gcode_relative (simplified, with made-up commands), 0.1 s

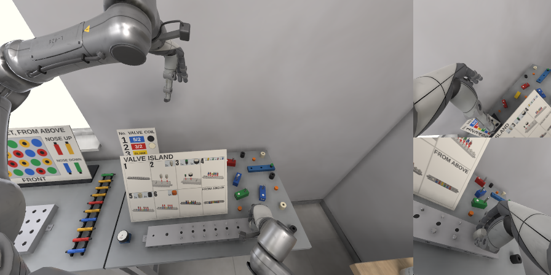R 418 -118 59, 0 2 -100, 100 5 0, 16, tips 16 33 134, 26 65 135, 6 65 135, -11 47 60. L 569 185 539, 0 0 -100, -100 0 0, 104, tips 9 10 133, 25 -112 135, 6 -113 135, -11 -113 131. Base. Head 11 43. Camera 135 16 769, 72 13 -69, 18 -98 0

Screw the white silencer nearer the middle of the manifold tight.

T1 G91 G1 X0.0 Y0.3 Z0.0 A-0.1 B0.0 C-2.0 S1.5
T2 G91 G1 X0.3 Y0.4 Z-0.2
